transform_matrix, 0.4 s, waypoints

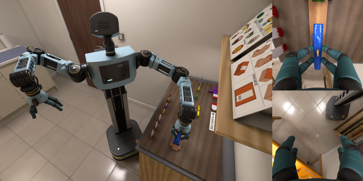R 224 -431 1196, 0 0 -100, 0 100 0, 112, tips 19 -66 131, 19 66 131, -19 66 131, -19 -66 131. L 549 258 991, 1 -1 -100, 76 65 0, 15, tips 19 16 130, 19 -15 130, -19 -16 130, -19 16 130. Base. Camera 832 -119 1725, -71 26 -66, 37 93 -3
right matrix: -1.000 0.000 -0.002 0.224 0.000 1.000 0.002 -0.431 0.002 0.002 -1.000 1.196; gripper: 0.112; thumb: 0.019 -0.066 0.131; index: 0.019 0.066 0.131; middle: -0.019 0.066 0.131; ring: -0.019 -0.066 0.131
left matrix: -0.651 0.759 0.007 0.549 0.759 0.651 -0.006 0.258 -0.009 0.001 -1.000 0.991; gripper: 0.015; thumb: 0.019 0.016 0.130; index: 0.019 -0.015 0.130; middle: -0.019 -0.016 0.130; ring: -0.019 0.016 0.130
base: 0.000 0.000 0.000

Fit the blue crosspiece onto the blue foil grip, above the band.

right matrix: -1.000 0.000 -0.001 0.225 0.000 1.000 0.001 -0.431 0.001 0.001 -1.000 1.196
left matrix: -0.644 0.765 -0.001 0.549 0.765 0.644 0.002 0.258 0.002 0.000 -1.000 0.989; gripper: 0.001; thumb: 0.019 0.012 0.128; index: 0.019 -0.006 0.126; middle: -0.019 -0.006 0.126; ring: -0.019 0.007 0.126
base: 0.001 0.000 0.000
